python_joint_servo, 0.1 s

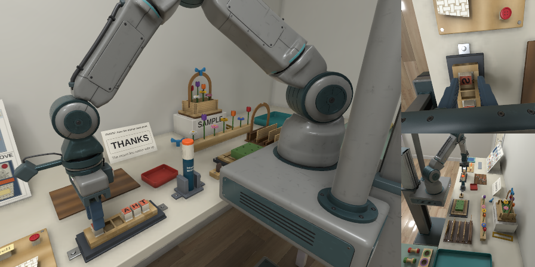R joints -50 45 21 101 -25 38 -5, 282 477 60, 1 0 -100, 100 1 1, 32. Torso joints 545. Base. Camera -141 550 385, 71 -62 -34, -66 -75 0
arm.servo_j([-0.867, 0.793, 0.369, 1.759, -0.444, 0.664, -0.089])
arm.gripper.move(0.032)
torso.move(0.545)
base.move(0.000, 0.000, 0.000)

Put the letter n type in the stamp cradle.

arm.servo_j([-0.789, 0.755, 0.393, 1.756, -0.426, 0.709, -0.166])
arm.gripper.move(0.035)
